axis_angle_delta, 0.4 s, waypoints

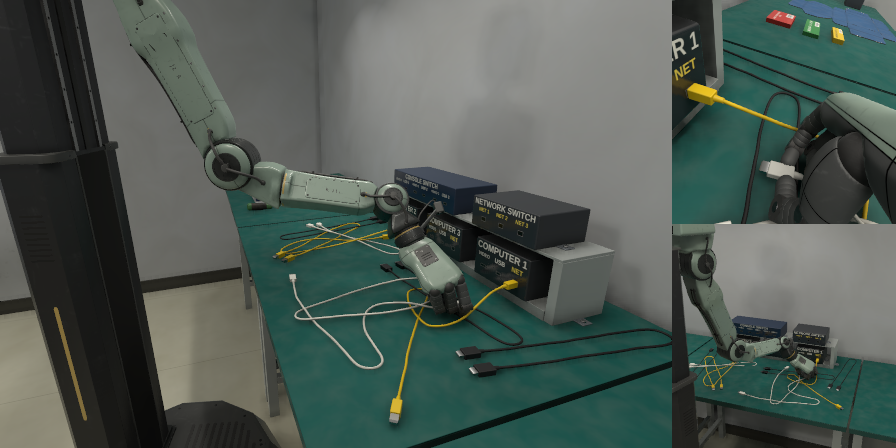R 683 -152 798, 35 10 -93, 19 -98 -3, 1, tips 20 42 128, 25 70 130, 8 54 76, -13 50 69. Base. Camera 392 -838 1211, 6 95 -30, 100 -7 -2

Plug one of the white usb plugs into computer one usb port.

position: 0.0 0.1 1.6; rotation: 0.49 -0.08 0.87 0.1; gripper: 0.0; thumb: 0.5 2.4 -1.4; index: 0.5 -2.4 -1.5; middle: 0.0 0.0 0.0; ring: -0.1 0.1 -0.1
base: 0.0 0.0 0.0
